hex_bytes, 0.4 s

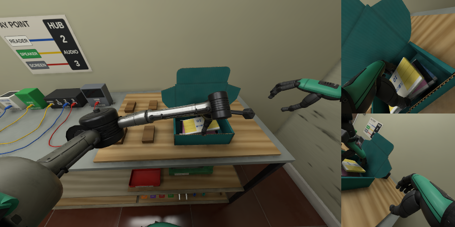R 409 271 360, -31 87 38, -53 -49 69, 48, tips 15 15 124, 21 78 126, 4 78 125, -12 79 122, -27 81 109. L 121 378 354, -14 99 6, -11 5 -99, 87, tips 19 4 124, 20 -104 125, 3 -92 126, -13 -101 121, -28 -94 108. Base. Head 13 32. Camera 1271, -2 66 75, 100 4 0

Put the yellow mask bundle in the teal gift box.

8008008008008008007EF8008008008008008008008008008008008008008008008137FF86380080080040F8008008008197C97E2800800800800800800800800800800800800800800
